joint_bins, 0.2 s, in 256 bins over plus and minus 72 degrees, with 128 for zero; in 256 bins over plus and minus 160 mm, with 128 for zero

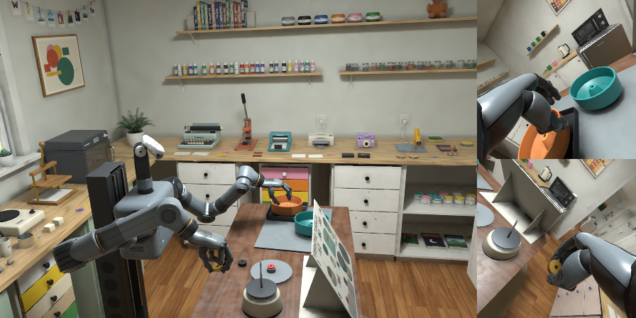R joints 112 133 -86 126 102 -69 10, 442 -460 265, 12 -6 -99, 99 11 11, 22, tips 16 26 124, 25 65 124, 6 63 124, -14 43 56. L joints 20 38 -3 125 11 -86 36, 600 318 139, 40 9 -91, -89 -21 -40, 40, tips 17 -18 124, 26 -75 125, 6 -75 125, -15 -75 121. Torso joints 542. Base. Camera 688 -1488 943, -15 94 -31, 99 15 -5

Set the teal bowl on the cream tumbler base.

128 128 128 128 128 128 128 20 128 128 128 128 128 128 128 128 128 128 128 128 135 126 121 122 128 134 127 106 128 128 128 128 128 128 128 128 128 128 128 128 128 128 128 128
